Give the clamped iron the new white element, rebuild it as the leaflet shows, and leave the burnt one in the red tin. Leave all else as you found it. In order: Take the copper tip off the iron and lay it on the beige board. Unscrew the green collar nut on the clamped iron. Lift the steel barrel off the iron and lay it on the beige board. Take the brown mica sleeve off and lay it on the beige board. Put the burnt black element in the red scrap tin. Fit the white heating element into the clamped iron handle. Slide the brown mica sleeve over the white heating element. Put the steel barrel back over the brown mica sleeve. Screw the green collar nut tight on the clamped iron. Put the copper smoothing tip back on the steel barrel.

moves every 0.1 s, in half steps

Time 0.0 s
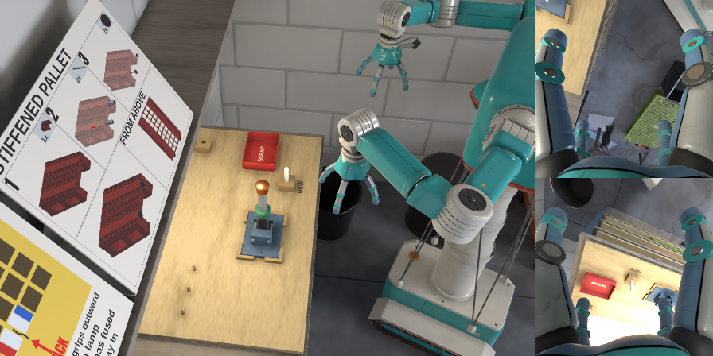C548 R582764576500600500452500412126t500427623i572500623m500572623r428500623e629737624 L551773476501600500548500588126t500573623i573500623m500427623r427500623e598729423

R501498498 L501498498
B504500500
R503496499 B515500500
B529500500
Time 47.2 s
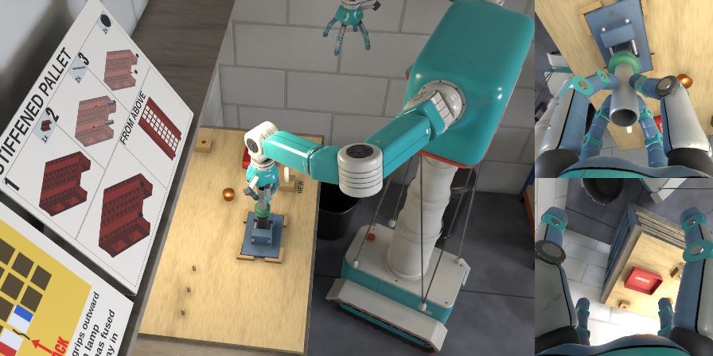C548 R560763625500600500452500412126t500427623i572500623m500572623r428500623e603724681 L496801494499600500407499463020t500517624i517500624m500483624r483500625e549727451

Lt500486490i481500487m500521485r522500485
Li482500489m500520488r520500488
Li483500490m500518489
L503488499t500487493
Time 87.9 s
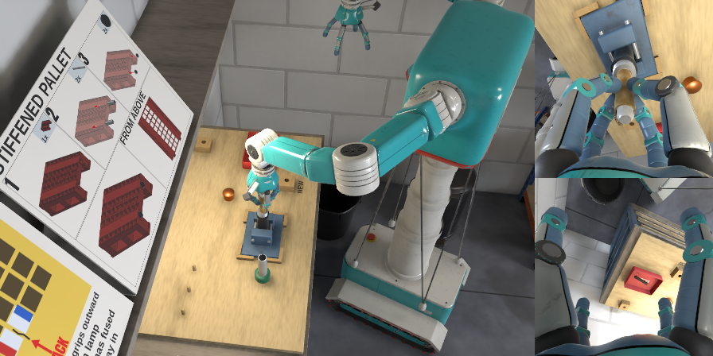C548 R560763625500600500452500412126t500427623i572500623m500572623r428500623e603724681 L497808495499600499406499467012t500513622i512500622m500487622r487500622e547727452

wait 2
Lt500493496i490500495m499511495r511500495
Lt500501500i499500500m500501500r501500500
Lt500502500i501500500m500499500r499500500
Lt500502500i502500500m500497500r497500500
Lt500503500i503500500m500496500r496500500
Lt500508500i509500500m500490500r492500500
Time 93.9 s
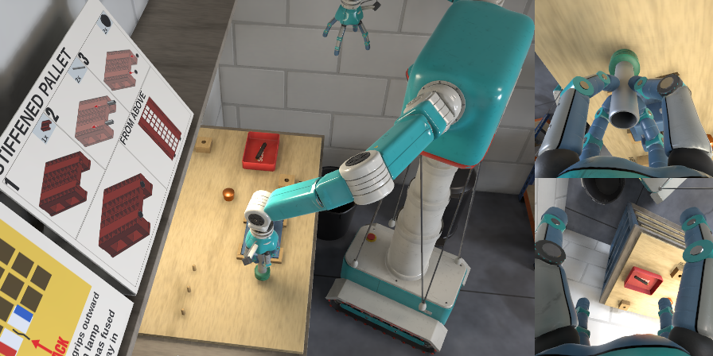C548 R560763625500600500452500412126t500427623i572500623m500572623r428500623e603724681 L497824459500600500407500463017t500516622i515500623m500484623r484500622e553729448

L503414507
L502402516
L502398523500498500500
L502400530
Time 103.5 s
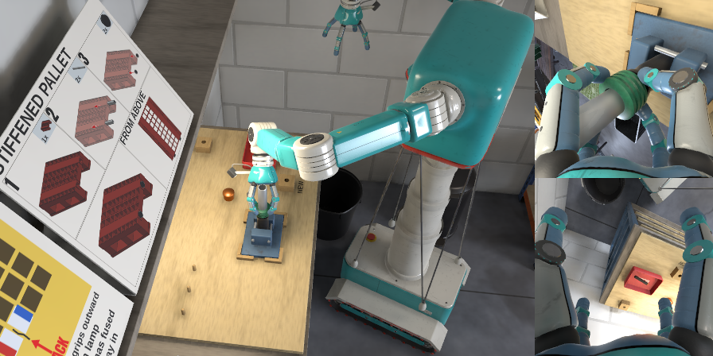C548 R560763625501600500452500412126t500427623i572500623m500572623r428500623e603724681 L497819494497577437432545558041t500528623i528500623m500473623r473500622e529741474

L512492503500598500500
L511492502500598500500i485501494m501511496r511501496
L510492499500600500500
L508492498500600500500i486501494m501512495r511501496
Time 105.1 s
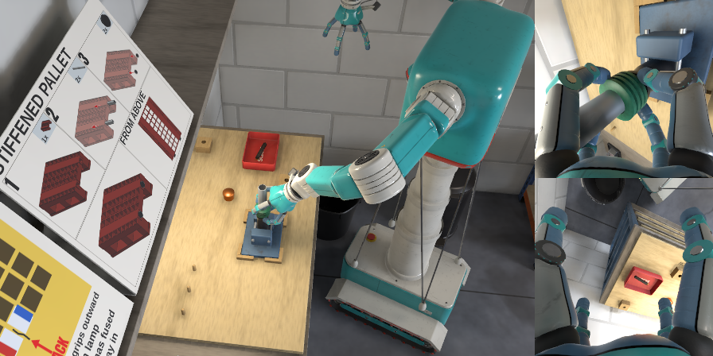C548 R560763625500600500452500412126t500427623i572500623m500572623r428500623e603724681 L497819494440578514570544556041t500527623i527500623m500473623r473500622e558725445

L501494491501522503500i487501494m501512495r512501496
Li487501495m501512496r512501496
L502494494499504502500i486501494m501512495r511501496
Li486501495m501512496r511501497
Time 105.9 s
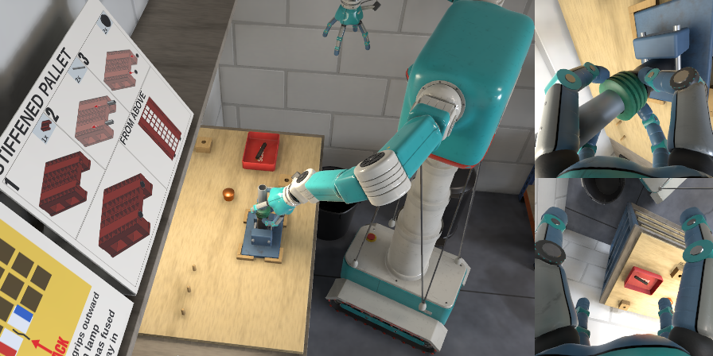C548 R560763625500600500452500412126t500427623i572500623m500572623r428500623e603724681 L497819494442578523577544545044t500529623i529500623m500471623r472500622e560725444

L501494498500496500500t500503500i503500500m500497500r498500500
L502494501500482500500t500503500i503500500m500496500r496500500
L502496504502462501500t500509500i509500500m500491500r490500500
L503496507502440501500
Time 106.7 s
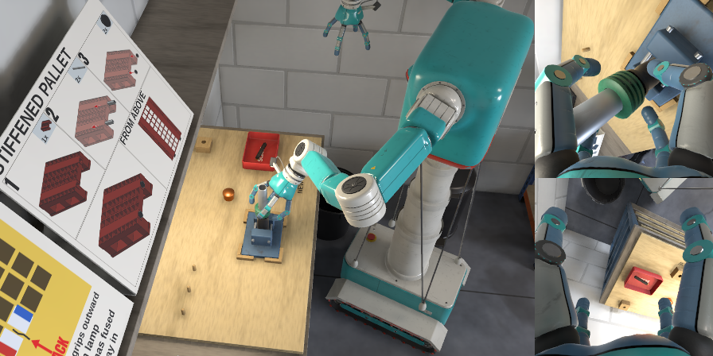C548 R560763625500600500452500412126t500427623i572500623m500572623r428500623e603725681 L498818495446578469511543589064t500539623i539500623m500462623r462500623e552748447

L500496507498390499500e437592578
L499500509499388497500e428550591
L494496508499388497500e428502587
L492494504500386500500e435474580
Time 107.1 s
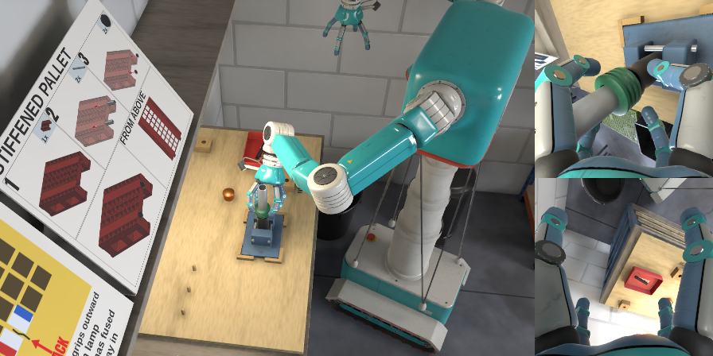C548 R560763625500600500452500412126t500427623i572500623m500572623r428500623e603724681 L497819496490578439441545567064t500539623i539500623m500461623r461500623e537759466

L494496501499386502500e449462567
L494496498500388500500e456454560
L493494496500388500500e468456548
L492494494502386501500e479472536
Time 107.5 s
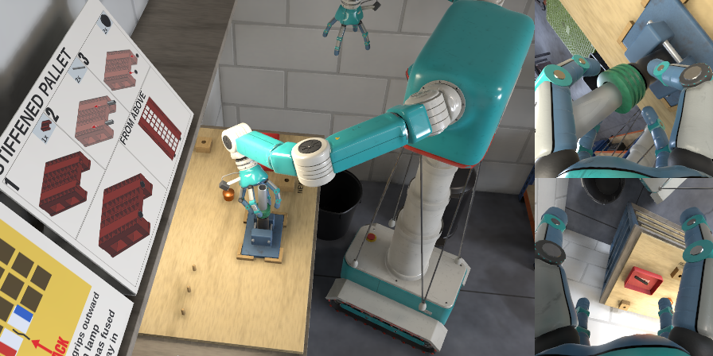C548 R560763625500600500452500412126t500427623i572500623m500572623r428500623e603724681 L497818496541577451411545497064t500539623i539500623m500461623r461500623e527751479

L493496493502384501500e493498517
L495498489502386501500e500518500
L499498487500388500500e510516481
L501498488501386498500e521510461
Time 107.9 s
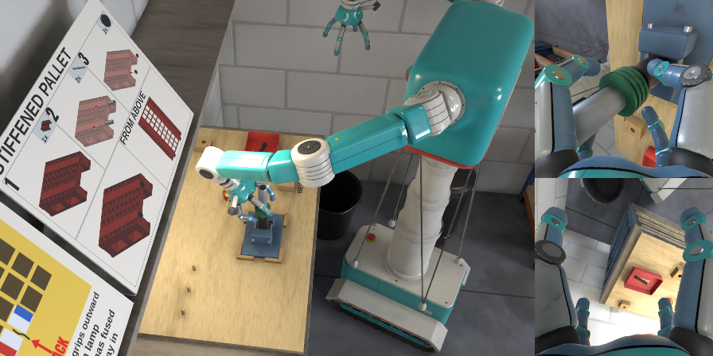C548 R560763625500600500452500412126t500427623i572500623m500572623r428500623e603725681 L496818495563578500445544429064t500539623i539500623m500461623r461500623e527752480

L501498488502386501500e529500438
L503498488502386501500e548490412
L505498489500386500500e566480400
L507496490500388500500i499500500e572462402
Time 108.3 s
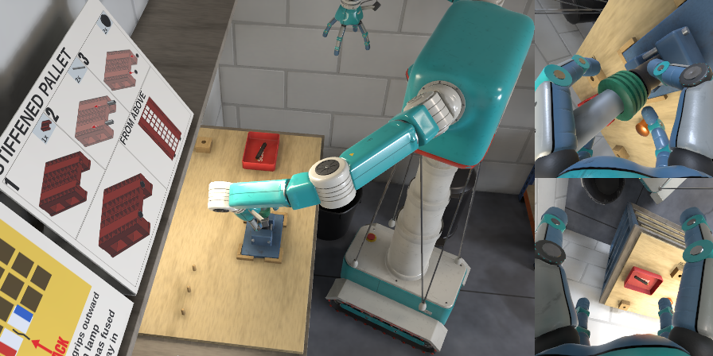C548 R560763625500600500452500412126t500427623i572500623m500572623r428500623e603724681 L495819494540578548519544412064t500539623i539500623m500461623r461500623e537750462

L509494494502390501500t500496500i494500499m500506500r506500500
L509494497502396501500i496500500m500504500r503500500
L508496498503418499500t500498500i496500500m500504500r504500500
L507498500503444499500t500494499i491500498m500509498r509500498
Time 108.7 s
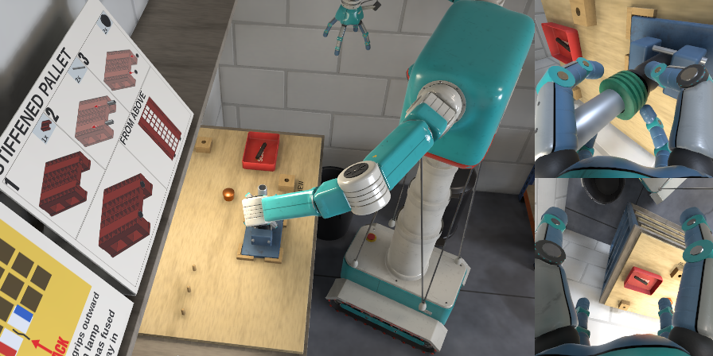C548 R560763625500600500452500412126t500427623i572500623m500572623r428500623e603724681 L496818494500578563571544445057t500536623i535500623m500466623r465500623e552737447

L504498501500472500500t500498500i497500500m500503500r503500500
L503498499500492500500t500500501i502500501m500498501r498500501
Lt500502501i505500501m500495501
hold
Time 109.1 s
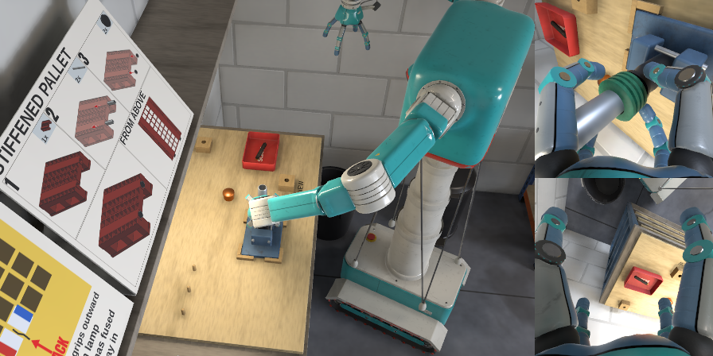C548 R560763625500600500452500412126t500427623i572500623m500572623r428500623e603724681 L496818494495578563575544451055t500535623i534500623m500466623r466500623e554734446

Lt500495500i494500500m500506500r505500500
L502494501499502502500t500490500i491500500m500509500r509500500
L502492501499504502500t500496499i494500499m500506499r506500499
L500492500500506500500t500497500i497500500m500503500r503500500
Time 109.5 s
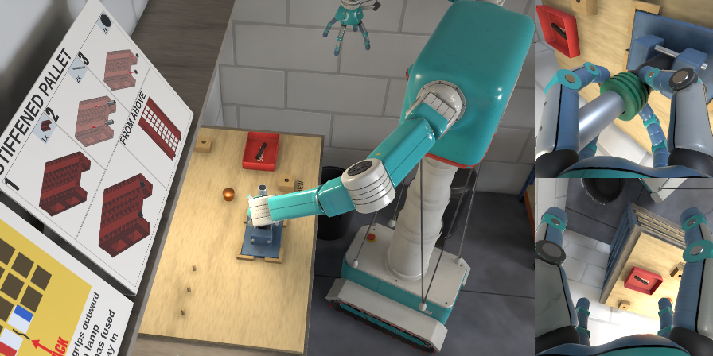C548 R560763625500600500452500412126t500427623i572500623m500572623r428500623e603724681 L496818494496578563574544449044t500529623i528500623m500472623r470500623e554734446

L500494500500512500500
L498496499500526500500t500493498i493500498m500507498r508500498
L497496501500542500500t500490497i487500496m500513496r513500496
L494496501500564500500t500488496i484500494m500516494r516500494
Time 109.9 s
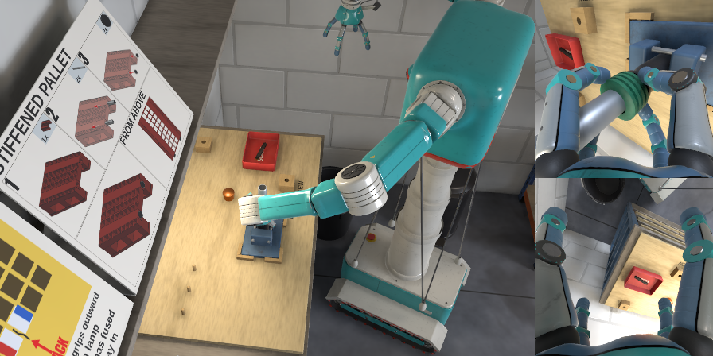C548 R560763625500600500452500412126t500427623i572500623m500572623r428500623e603724681 L496818494512578562559544432041t500528623i527500623m500473623r472500623e551738448

L493496503499582502500
L492496504499592502500i486500495
L493494507500596500500
L494494508500598500500r514500495
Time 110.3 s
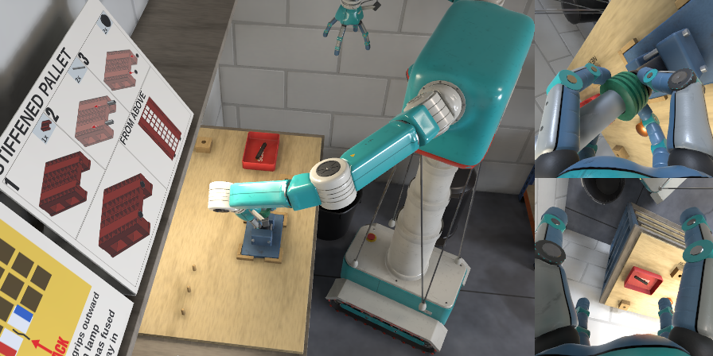C548 R560763625500600500452500412126t500427623i572500623m500572623r428500623e603724681 L496818494549578539502544410040t500527623i527500623m500473623r473500623e538751462

L495492511501598503500
L498492513501598503500
L500492514500598500500
L502492516500600500500
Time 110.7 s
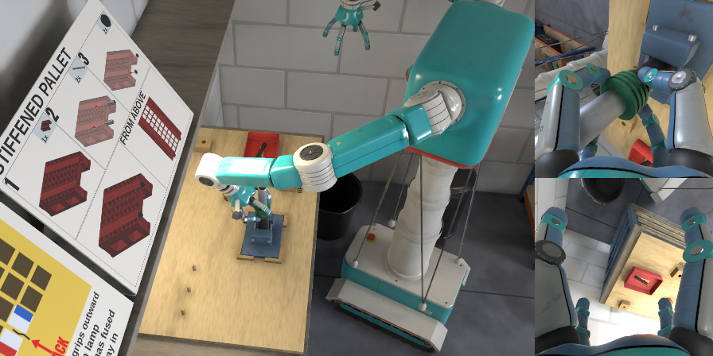C548 R560763625500600500452500412126t500427623i572500623m500572623r428500623e603724681 L496818494563578496441544432040t500528623i527500623m500474623r473500623e529753478

L503490517502600501500e480476530
L504490515503600499500e486470517
L507490514501600498500e495472504
L509490515500600500500
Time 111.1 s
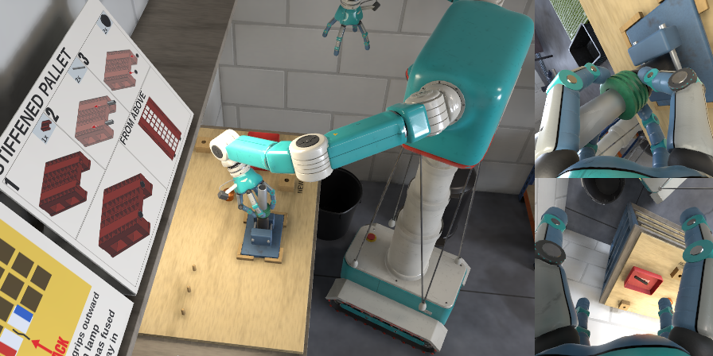C548 R560763625501600500452500412126t500427623i572500623m500572623r428500623e603724681 L496819495543577454411544490040t500528623i527500623m500474623r473500623e526748481

L510490514502598501500
L511490512503598499500i484501494m501513495r512501496
L509490511500600500500
L511488509500600500500
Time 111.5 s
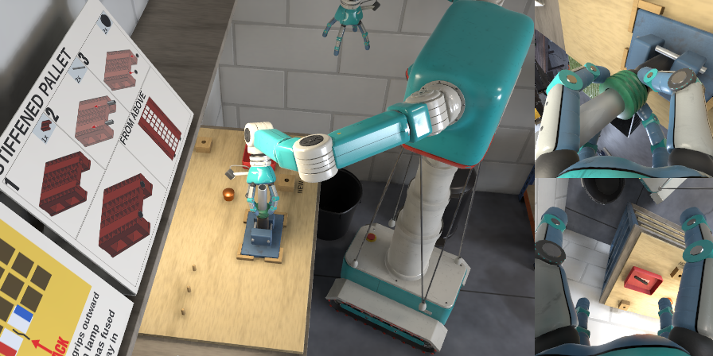C548 R560763625501600500452500412126t500427623i572500623m500572623r428500623e603724681 L497819495501577437428544553041t500528623i528500624m500473623r473500623e528743476

L512488508500598500500
L511490505500598500500
L511490505498598499500i484501493m501514494r513501495
L511490502498600499500i484501493m501515494r513501496
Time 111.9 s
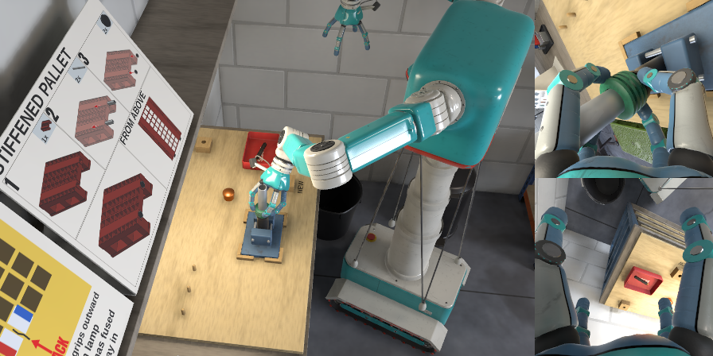C548 R560763625501600500452500412126t500427623i572500623m500572623r428500623e603724681 L497819494459577452482545587041t500527623i527500623m500473623r473500623e534738465

L507490500500600500500i484501493m501515494r513501496
L506488499500600500500i485501494m502515494r513501496
L506488499499592502500i485501494m502515494r513501495
L506490499499564502500i485501494m502515494r514501495
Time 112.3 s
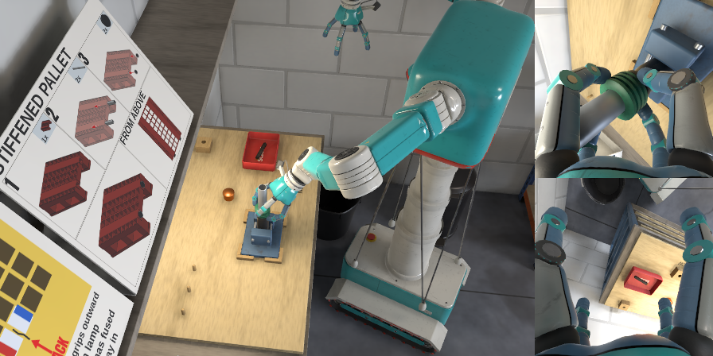C548 R560763625500600500452500412126t500427623i572500623m500572623r428500623e603724681 L497819494438578489542545579041t500527623i527500623m500473623r472500623e547729452

L504490501499538502500i485501494m502515494r514501495
L502490501499526502500i485501493m502515494r514501495
L502490501500524500500i485501494m502516494r514501496
L503492499500524500500i485501494m502515494r514501495
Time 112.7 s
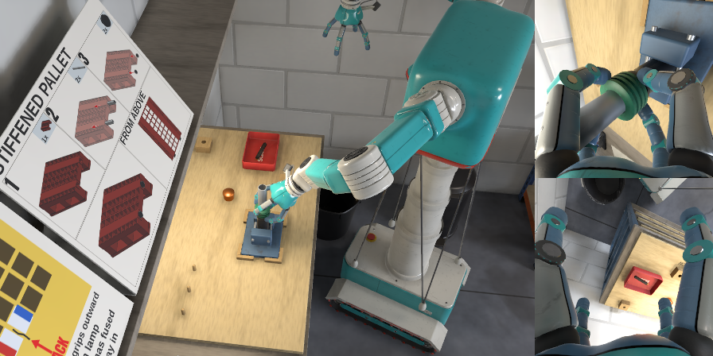C548 R560763625500600500452500412126t500427623i572500623m500572623r428500623e603724681 L497819494438578502558544568041t500527623i526500623m500472623r472500623e552726449

L503492499502524501500i486501494m502515494r515501495e527502482
L501492498501522503500m502516494e528506480
L502492497499526502500m502516494e525500483
L501492496499530502500m502516494e524494485
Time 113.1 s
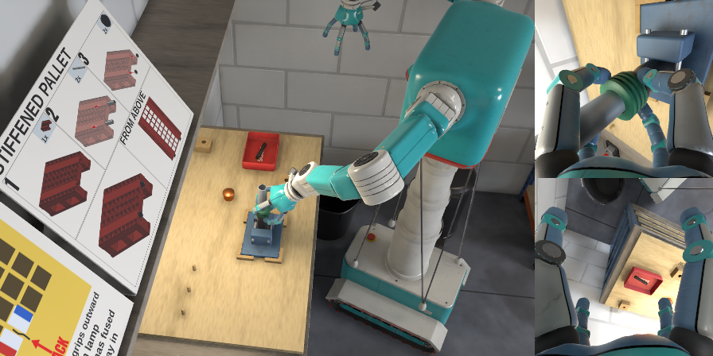C548 R560763625500600500452500412126t500427623i572500623m500572623r428500623e603724681 L497819495439578514570544556041t500527623i526500623m500472623r472500623e557726445

L501492496499530502500m502516494r514501496e518492490
L502490494499520502500m502516494e513492494
Lm502515494
Lt500489496m502515494
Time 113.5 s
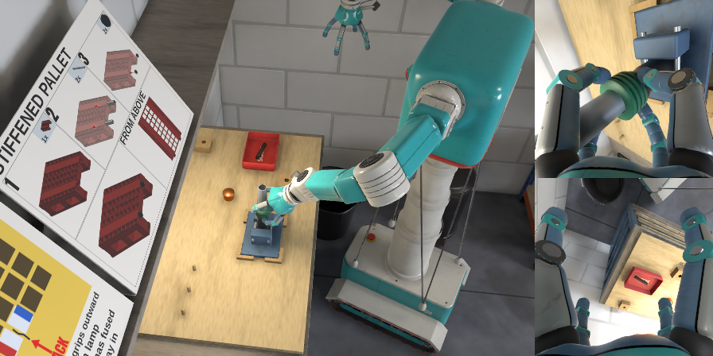C548 R560763625501600500452500412126t500427623i572500623m500572623r428500623e603724681 L497819495442578522576544547041t500527623i527500623m500473623r472500623e560726444

L501490496501500503500m502516494
Lm502516494
Lm502516494
Lt500491496i487500495m501514495r511500496
L499492497499500502500t500496498i495500498m501506498r505500498
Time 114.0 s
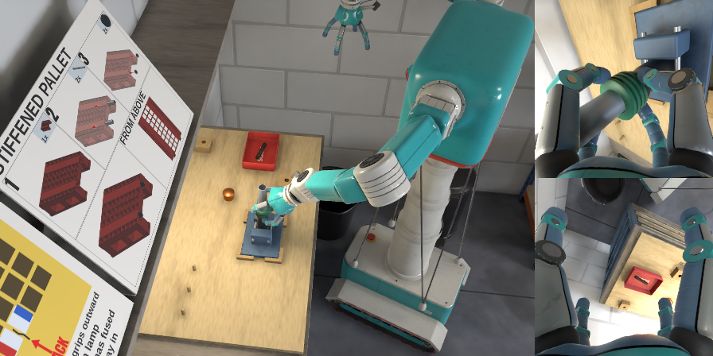C548 R560763625500600500452500412126t500427623i572500623m500572623r428500623e603724681 L497819495441578523577544547041t500527623i527500623m500473623r472500623e560725443

L499496497499502502500t500501500i501500500m500499500r499500500
Lt500502500i502500500m500498500r498500500
L501496498500496500500t500503500i503500500m500497500r497500500
L500496500500478500500t500503500i503500500m500496500r496500500
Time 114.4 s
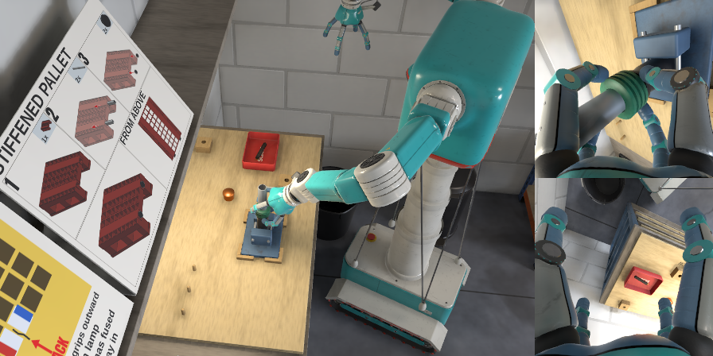C548 R560763625500600500452500412126t500427623i572500623m500572623r428500623e603724681 L497819495441578522577545547046t500531623i530500623m500471623r470500623e560726443

L502496504502458501500t500510500i510500500m500490500r491500500
L503496507502436501500t500510500
L503498507503416499500t500507500i507500500
L503498509503404499500t500501500e456604526
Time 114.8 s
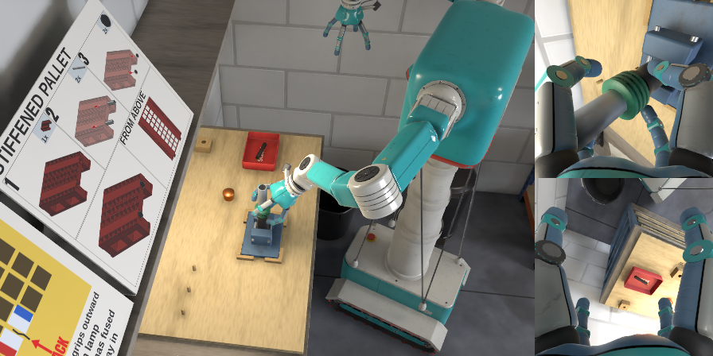C548 R560763625500600500452500412126t500427623i572500623m500572623r428500623e603724681 L497819495437578494547544576065t500540623i538500623m500462623r462500623e557738444

L503496509501400498500i501500500
L502496508500396500500
L503498507499390497500e437584581
L500496507499386497500e427532588
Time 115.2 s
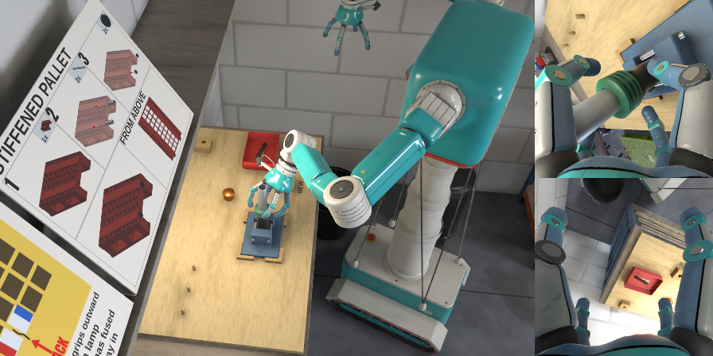C548 R560763625500600500452500412126t500427623i572500623m500572623r428500623e603724681 L498819496461578452479544587065t500539623i539500623m500461623r461500623e544760457

L494494506498386499500e427488586
L493494503500388500500e438470576
L493496500500388500500e453464565
L493496496500386500500e460458557
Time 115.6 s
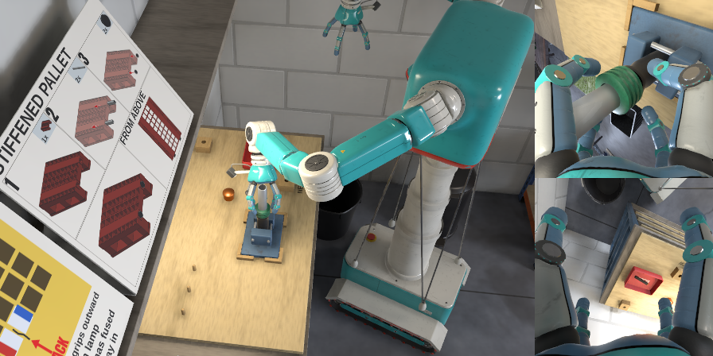C548 R560763625500600500452500412126t500427623i572500623m500572623r428500623e603724681 L497819496513578438420545540065t500539623i539500623m500461623r461500623e531755474

L494496494500386500500e469456547
L493494493502386501500e482474531
L493494493502386501500
L497498491502388501500
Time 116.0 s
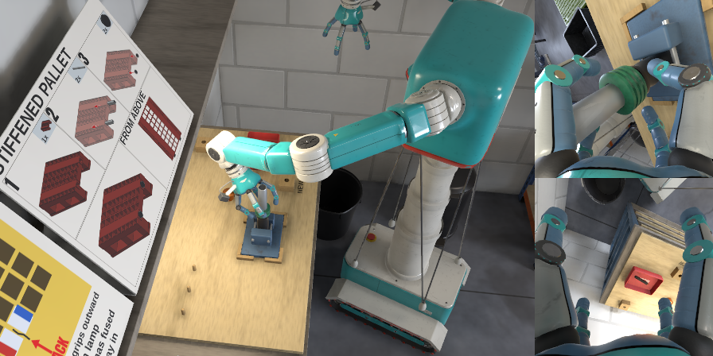C548 R560763625500600500452500412126t500427623i572500623m500572623r428500623e603724681 L496818496556578470418544464065t500539623i539500623m500461623r461500623e526750482

L499500487502388501500
L502498487502386501500
L503498488500386500500
L503498488500386500500
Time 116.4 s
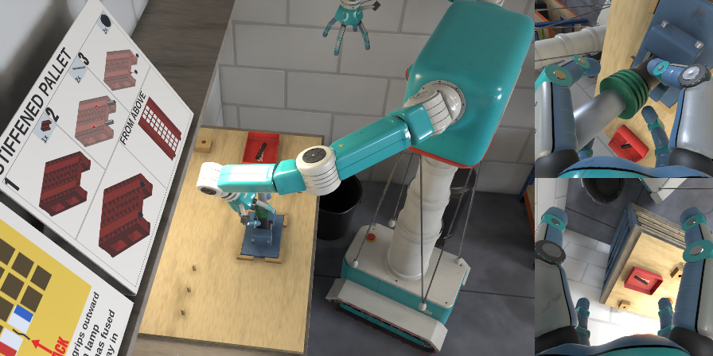C548 R560763625500600500452500412126t500427623i572500623m500572623r428500623e603724681 L496819495558578523475544414065t500539623i539500623m500461623r461500623e531752472

L504498491502386501500
L506496492502388501500t500498500i497500500m500502500r502500500
L508496496503390499500t500494499i492500499m500508499r508500499
L508494498503400499500t500499500i499500500m500501500r501500500
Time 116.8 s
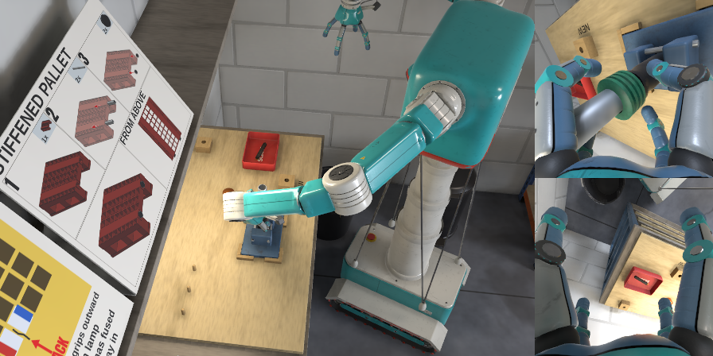C548 R560763625500600500452500412126t500427623i572500623m500572623r428500623e603724681 L495819494520578559549544425061t500537623i536500623m500463623r463500623e547743451

L508494498502422501500t500496499i494500499m500506499r506500499
L507498500502450501500t500499500i501500500m500500501r499500500
L504498501500478500500m500501500
L503498499500494500500m500499500
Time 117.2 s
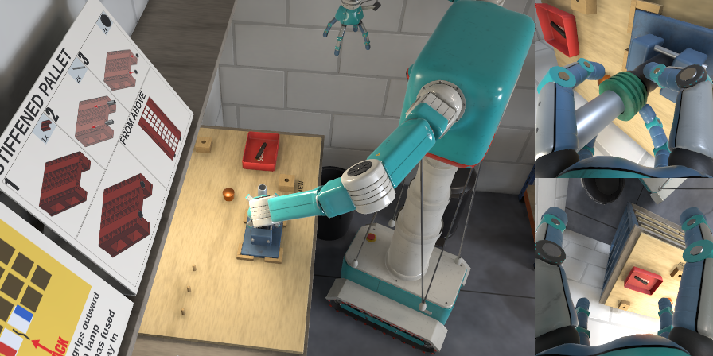C548 R560763625500600500452500412126t500427623i572500623m500572623r428500623e603724681 L496819494495578562575545451055t500535623i534500623m500465623r466500623e554734446

L501498498
hold
L502494501500502500500t500494500i494500500m500507500r506500500
L502494501500504500500t500489500i488500500m500512500r511500500
